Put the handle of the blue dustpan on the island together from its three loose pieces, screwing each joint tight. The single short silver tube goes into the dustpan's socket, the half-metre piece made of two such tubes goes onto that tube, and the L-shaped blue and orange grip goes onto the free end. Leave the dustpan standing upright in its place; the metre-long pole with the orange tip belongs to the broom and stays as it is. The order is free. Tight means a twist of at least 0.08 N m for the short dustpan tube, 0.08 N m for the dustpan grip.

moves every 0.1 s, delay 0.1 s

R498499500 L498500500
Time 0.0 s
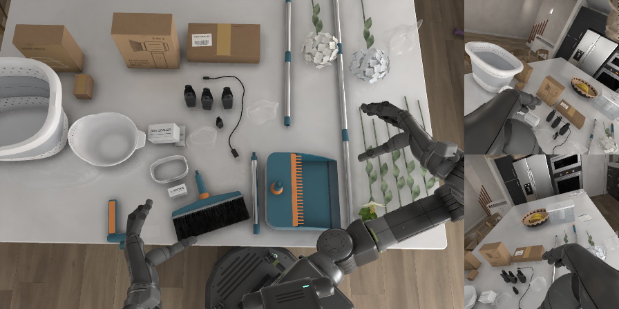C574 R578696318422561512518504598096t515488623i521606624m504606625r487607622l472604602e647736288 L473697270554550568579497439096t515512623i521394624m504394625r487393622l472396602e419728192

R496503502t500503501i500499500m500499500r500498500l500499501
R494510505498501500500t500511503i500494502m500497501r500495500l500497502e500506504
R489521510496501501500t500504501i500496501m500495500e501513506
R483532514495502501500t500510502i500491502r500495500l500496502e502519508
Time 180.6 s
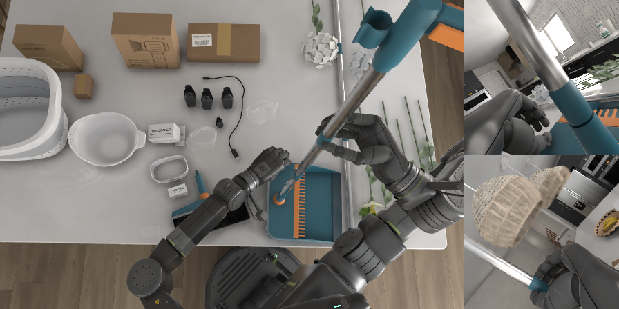C574 R543645298402482509510495599015t515530625i521560626m504559626r487559622l473556609e639702303 L546787324549581532440558445008t515464624i521442626m503441625r487441622l473439609e454758240

R499499496500519499500
R499499496499520499500
R498499496499520500500
R498499496500520500500e490464475
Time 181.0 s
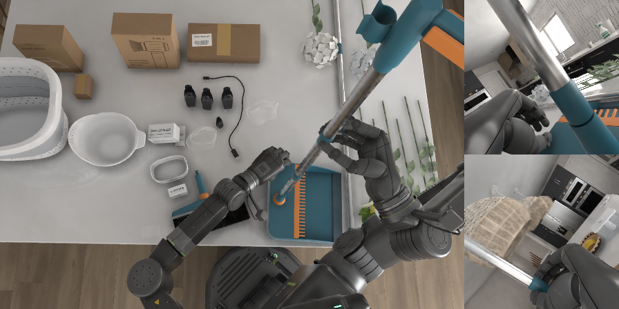C574 R544645298408483534535496594015t515530625i521560626m504559626r487559622l473556609e638691295 L546787324549581532440558445008t515464624i521442626m503441625r487441622l473439609e454758240

R498499496500519500500
R497499497500519500500
R498499497500517500500
R498499498500513500500
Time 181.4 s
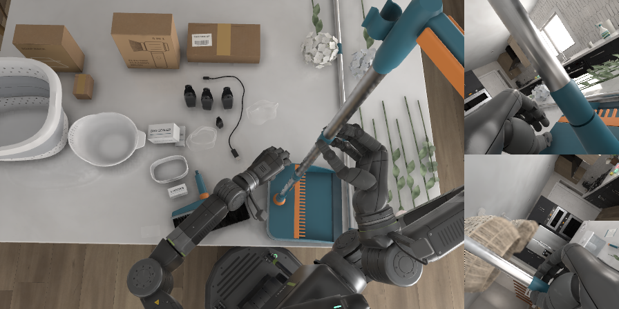C574 R544645298421482558560495580014t515530625i521560626m504559625r487559622l473556609e633675284 L546786324549581532440558445008t516464624i521442626m503441625r487441622l473439609e454758240

R498499499500507500500
hold
Lt497511502
hold
Rt502520493i499487495m500496498r501496499
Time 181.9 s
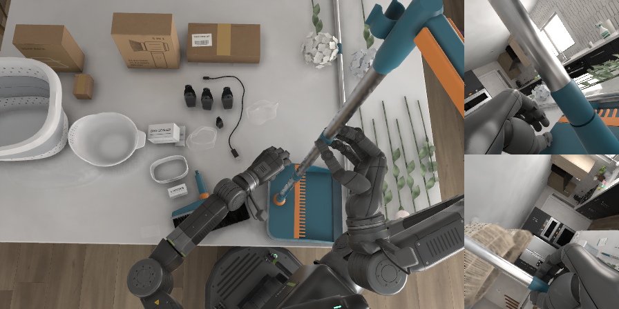C574 R544645297426482565567495574015t515530625i521560626m504559625r487559622l473556609e630670278 L546786324549581532440558445008t516465624i521442626m503441625r487441622l473439609e454758240

Rt500507499i500496499m500499500r500499500l500500499
Rt500499500i500501500m500501500r500501500l500501500
Rt500499500i500502500r500502500l500502500
Rt500499500i500502500m500502500r500502500l500503501 Lt497510502
Rt500499500i500502500m500503500r500503500l500503500
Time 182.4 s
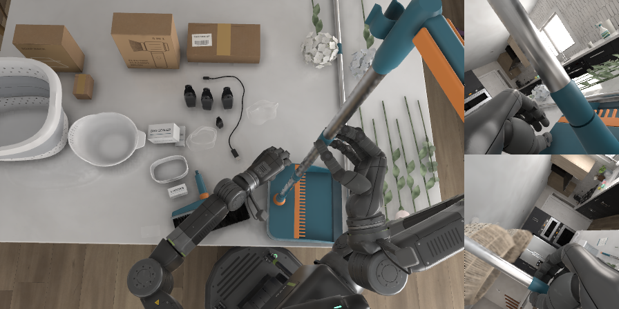C574 R544645297426482565567496574019t515527625i521562626m504560626r487560622l473557609e630670278 L546786323549581532440558445008t515465624i521442626m503441625r487441622l473439609e454758240

Rt500496500i500506500m500507500r500507500l500507500
Rt501497499l500510500
Rt501499500
Rt500502500i500501500l500506500
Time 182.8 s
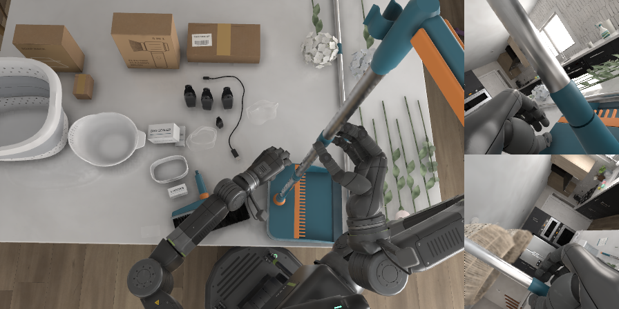C574 R544645297426482565567495574028t515524625i521567626m504567626r487567622l473566609e630670278 L546786323549581532440558445008t515465624i521442626m503441625r487441622l473439609e454758240

R498500500500499500500t500500499i500502500m500502500r500503500l500505500
R499500502500492500500t500495500i500507500m500507500r500507500l500508500
R500499504500483500500t500494500
R501499506499475500500
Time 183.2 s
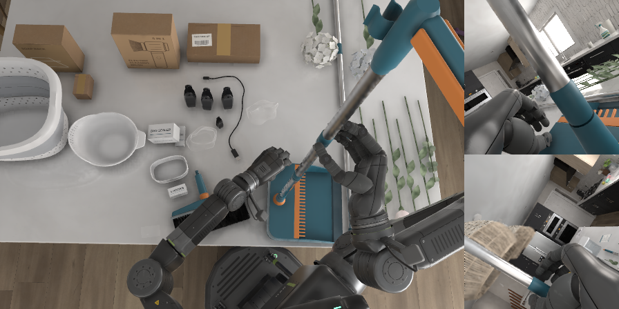C574 R544645297421482559561496579034t515522624i521572626m504572626r487572622l473574609e631672280 L546787323549581532440558445008t515464624i521442626m503441625r487441622l473439609e454758240

R501500506500470499500
R499500507500468499500
R498500507500467500500
R497500506500467500500 Lt498509502
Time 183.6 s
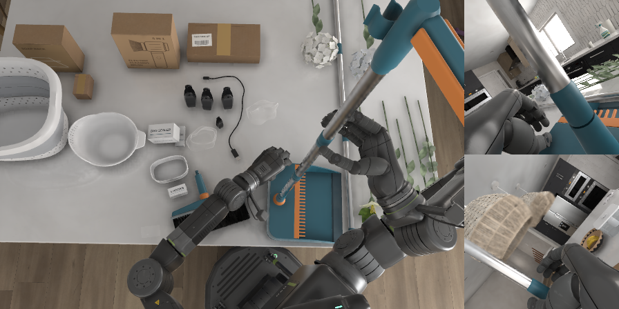C574 R544645299402483514515496599040t515519625i521575626m504574626r487574622l473576609e639700301 L546786323549581532440558445008t515465624i521442626m503441625r487441622l473439609e454758240

R497500506500467500500
R496499506500467500500
R496499506500468500500
R495500505500468500500
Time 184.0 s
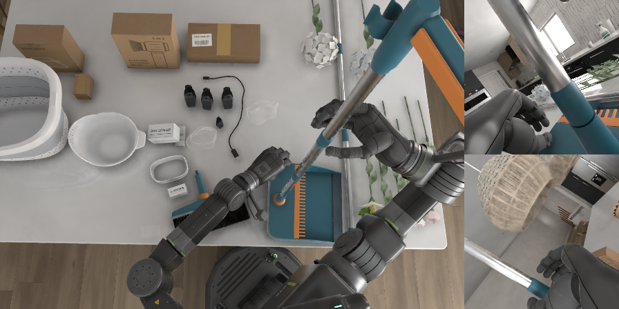C574 R543645299405483472473496596040t515519625i521575626m504574626r487574622l473576609e638715309 L546786323549581532440558445008t515464624i521442626m503441625r487441622l473439609e453758240

R495500505500467500500
R494500505500467500500
R493500504500468500500
R493500503501468499500
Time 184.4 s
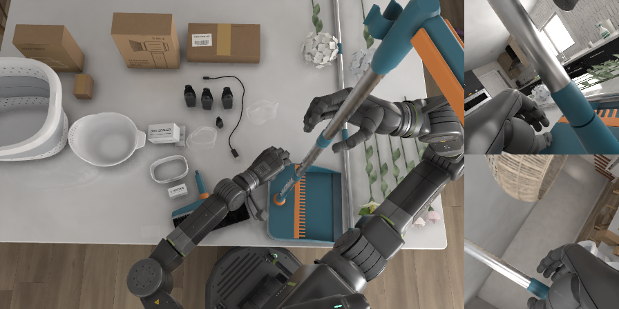C574 R543646300429482432431496573040t515519625i521575626m504574626r487574622l473576609e636722312 L546786323549581532440558445008t515464624i521442626m503441625r487441622l473439609e453758239

R493499502501467500500
R493499501500467500500e485471507
R492499500500467500500e479470510
R492499500500467501500
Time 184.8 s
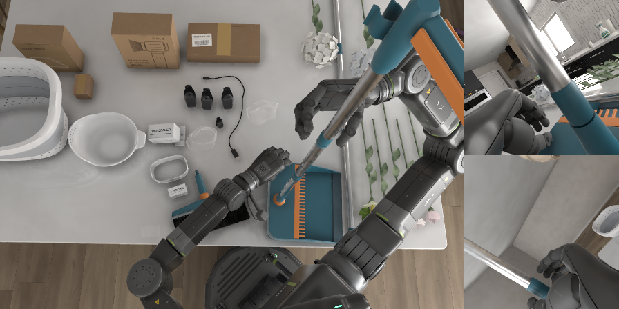C574 R542646300469483407405497532040t515519625i521575626m504574626r487574622l473576609e632712313 L546786323549581532440558445008t515464624i521442626m503441625r487441622l473439609e453758239

R493498499500467501500
R493499497500467501500 Lt497510501
R494499496500467500500t500503500i500498500m500499500r500498500l500498500
R494500496500467500500t500502500m500498500
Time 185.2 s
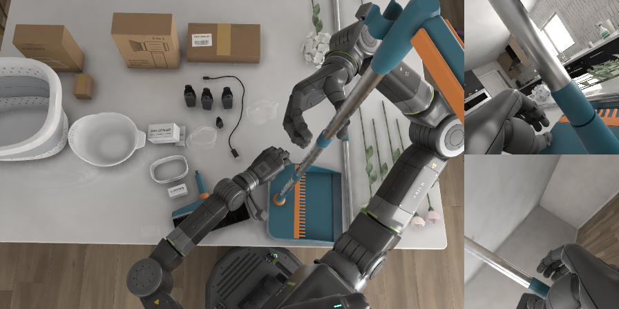C574 R541645299516483403401496485040t515519625i521575626m504574626r487574622l473576609e619698319 L546787324549581532440558445008t516464624i521442626m503441625r487441622l473439609e453758239

R494499495500468500500l500499500 Lt496510502
R495500495501472500500
R497499495501478500500
R499499496500487500500
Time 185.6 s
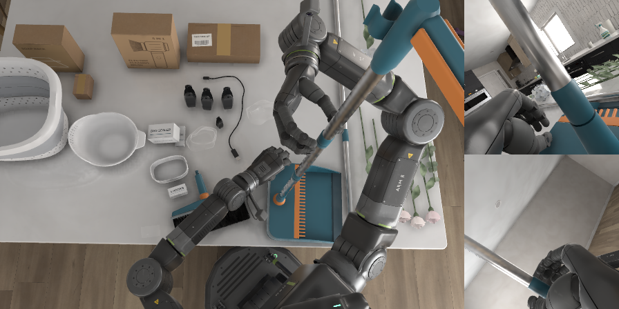C574 R541645299555483418417496444036t515521625i521573626m504572626r487573622l473575609e600690323 L546787324549581532440558445008t516464624i521442626m503441625r487441622l473439609e454758240

Lt496510502
hold
Lt495510502
Rt500503500i500496500m500496500r500496500l500498500
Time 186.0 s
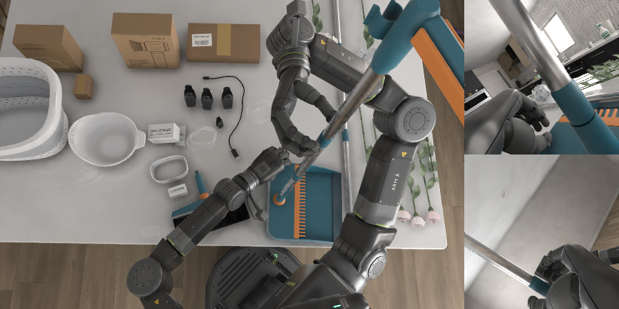C574 R541645299561483423421495438036t515521625i521573626m504572626r487573622l473575609e596689323 L546787324549581532440558445008t516464624i521442626m503441625r487441622l473439609e454758240

Rt500505500i500494500m500494500r500494500l500496500
Rt500505500i500494500m500494500r500494500l500496500
R499499499t500505500i500493500m500494500r500494500l500496500
Rt500505500i500494500m500494500r500494500l500495500
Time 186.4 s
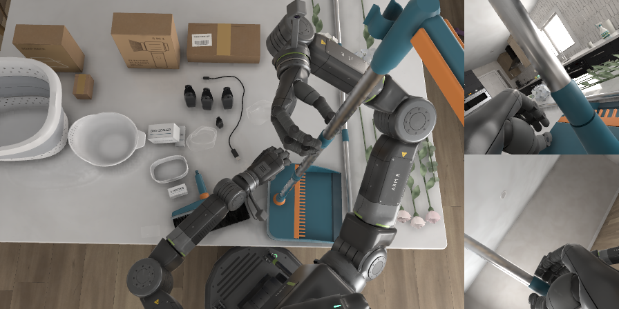C574 R541645298561483423421496438026t515526625i521567626m504566626r487567622l473571609e596689323 L546786323549581532440558445008t515464624i521442626m503441625r487441622l473439609e454758240

Rt500505500i500493500m500494500r500494500l500495500
Rt500505500i500493500m500494500r500494500l500495500
Rt500500499i500498499m500494499r500494500l500494500
Rt500508498i500495498m500498499r500498499l500491500
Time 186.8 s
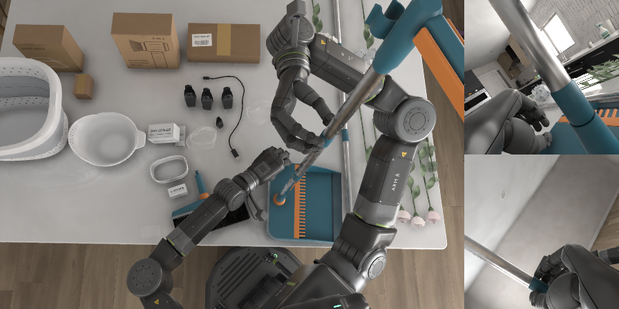C574 R541645299561483423421496439017t515528625i521561627m504560626r487560622l472565609e596688323 L546787323549581532440558445008t515464624i521442626m503441625r487441622l473439609e454758240

Rt501518494i499491496m500497497r501497499l500492500
Rt502528490i499487495m500495497r501496498
Rt503528490i499486495m500494497
Rt503526490
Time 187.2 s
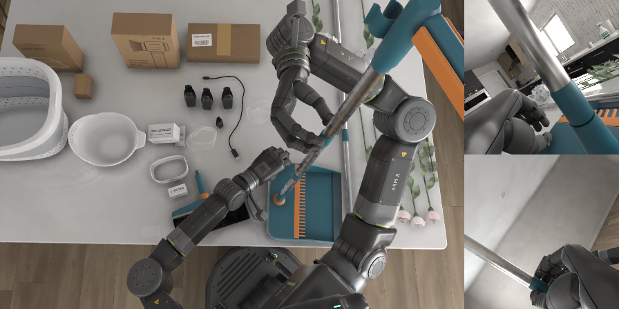C574 R541645298561483423421496439015t515530624i521561625m504560625r487559622l472556610e596688323 L546787323549581532440558445008t515464624i521442626m503441625r487441622l473439609e454758240

Rm500493497
hold
hold
R500500499501505499500
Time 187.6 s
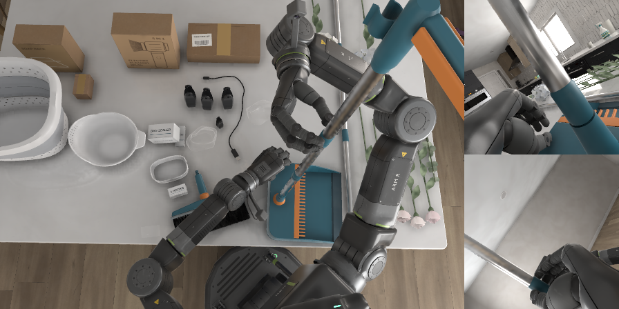C574 R541645299561483423421495439015t515531624i521561626m504560625r487560622l472556610e596689323 L546786323549581532440558445008t515464624i521442626m503441625r487441622l473439609e454758240

R501500500501511499500
R502500501500515500500
R503500501500518500500 Lt496510502
R503500501501520499500
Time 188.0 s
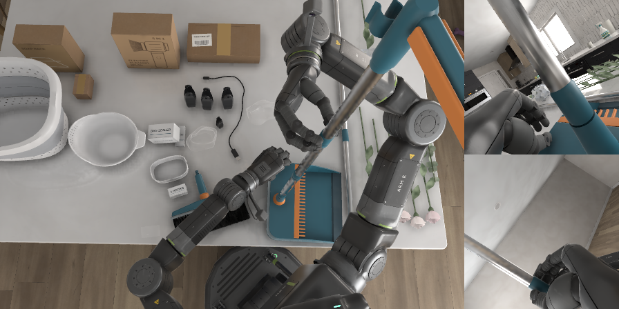C574 R541645299547483414412495453015t516531624i521561626m504560625r487560622l472557610e601690323 L546787323549581532440558445008t515464624i521442626m503441625r487441622l473439609e454758240

R503500501501520499500
R503500501500520500500t501525491l500499499
R502500500500520500500
R503500500500519499500 Lt497510501
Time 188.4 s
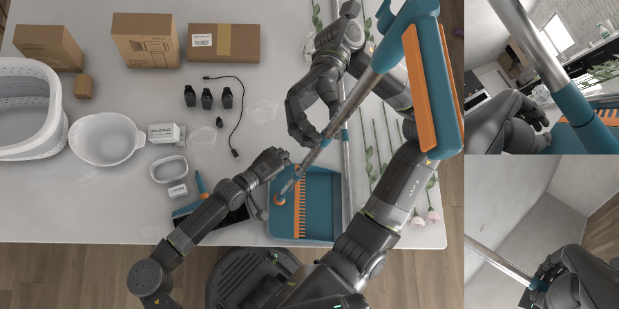C574 R541645299520482404402495481015t516531624i521561626m504560625r487560622l472556609e614695320 L546786323549581532440558445008t515464624i521442626m503441625r487441622l473439609e454758240

R503500500500519499500
R503500500501520499500
R503500499501520499500
R503500499500520500500 Lt497510502
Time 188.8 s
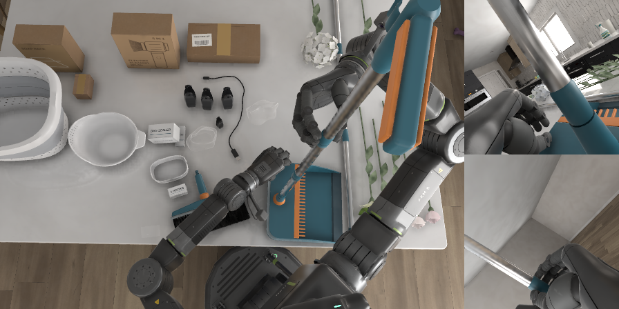C574 R542645299491483402401496509015t515531624i521561626m504560625r487560622l472556609e625702316 L546787324549581532440558445008t515464624i521442626m503441625r487441622l473439609e454758240

R502500499500520500500
R502500499500520499500
R502500498500520498500
R502500498500519499500
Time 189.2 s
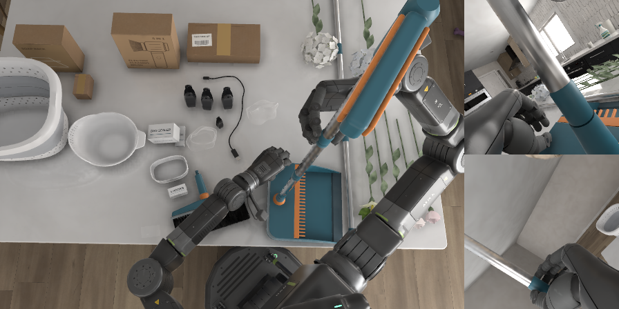C574 R542645299463483409408495538015t515531624i521561626m504560625r487560622l472556609e632712314 L546787323549581532440558445008t515464624i521442626m503441625r487441622l473439609e454758239

R502500498500519499500
R502500498500520499500
R502500498500520499500
R502500497500520499500
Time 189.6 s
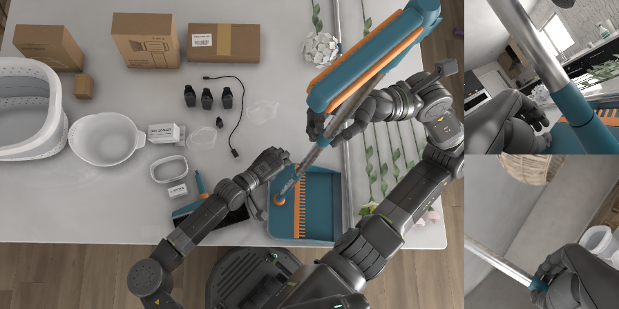C574 R543646299438483423423496563015t515531624i521561626m504560625r487560622l472556609e636719312 L546787323549581532440558445008t515464624i521442626m503441625r487441622l473439609e454758239

R501500497500520499500
R501500497500519500500 Lt498509503
R501500497500519500500
R501500497499520499500
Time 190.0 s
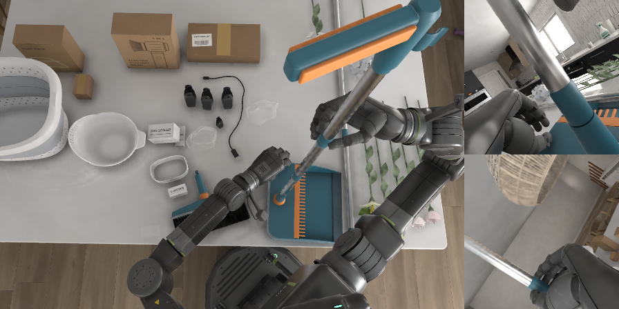C574 R543646299419483444444495583015t515531624i521561626m504560625r487560622l472556609e636722312 L546786323549581532440558445008t515464624i521442626m503441625r487441622l473439609e454758239

R501500497499520499500
R500500497499520500500i499485495r500494497
R500500497500519499500 Lt498510501
R500500496500519499500
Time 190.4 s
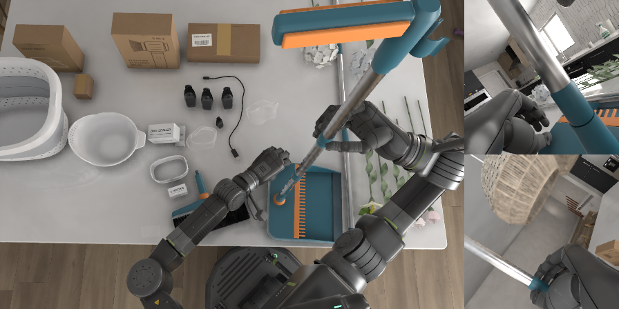C574 R543646299406482470471495595015t515531624i521561626m504560625r487560622l472556609e637719310 L546786323549581532440558445007t515464625i521442626m503441625r487441622l473439609e453758239

R500500496499520500500 Lt498511501
R500500496499520500500e501475491
R499500496500519499500e500472488
R499500496499519499500e501469484
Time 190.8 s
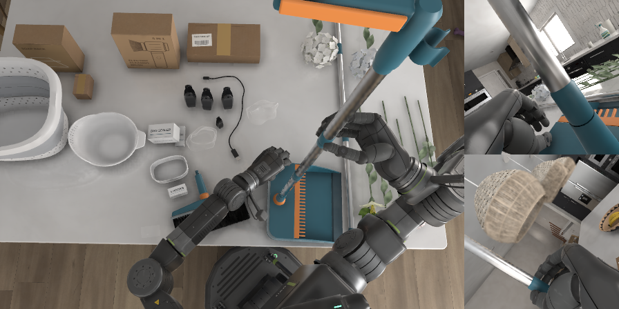C574 R544646298402482498499495600015t515531624i520561626m504560625r487560622l472556609e639709306 L546787323549581532440558445008t515464624i521442626m503441625r487441622l473439609e454758240

R499500496499520500500
R498500496500520500500
R498500496500519499500
R498500496499520499500
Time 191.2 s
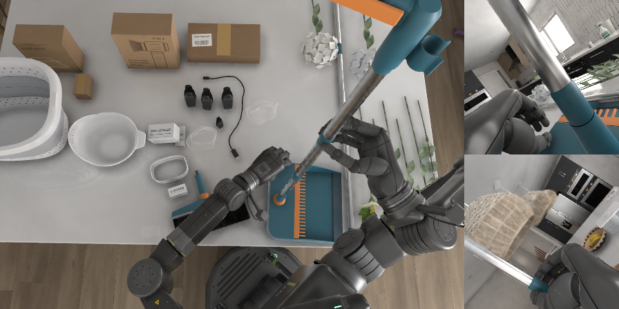C574 R544646298405482527528495596015t515530624i520561626m504560625r487559622l472556609e639695298 L546787323549581532440558445008t515464624i521442626m503441625r487441622l473439609e454758240

R498500496499520500500t501525491m501494498r501495498
R497500496499519500500
R497500496499519500500
R497500497500517500500e485472476
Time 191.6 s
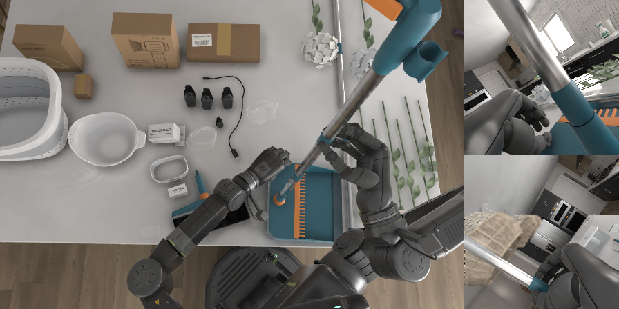C574 R544646297417482553554496584015t515530624i520561626m504560626r487560622l472556609e635679285 L546787323549581532440558445008t515464624i521442626m503441625r487441622l473439609e454758240

R498500498500513500500
R498499499499507500500
hold
hold
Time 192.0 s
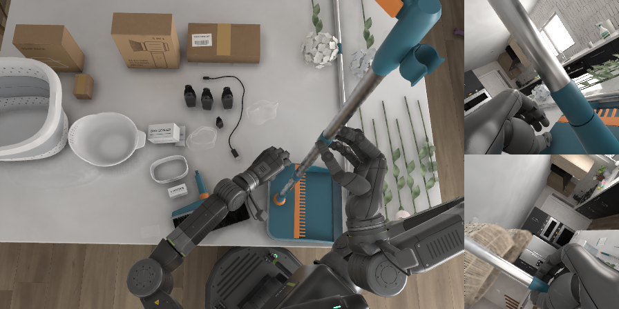C574 R544646297427482566567496574015t515530624i520561626m504560626r487560622l472556609e630670277 L546787323549581532440558445008t515464624i521442626m503441625r487441622l473439609e454758240

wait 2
Rt500513497i500493498m500497499r500498499
Rt501500500i500499500m500499500r500499500
Rt500499500i500501500m500501500r500501500l500501500 Lt497510503
Rt500499500i500502500m500502500r500502500l500502500
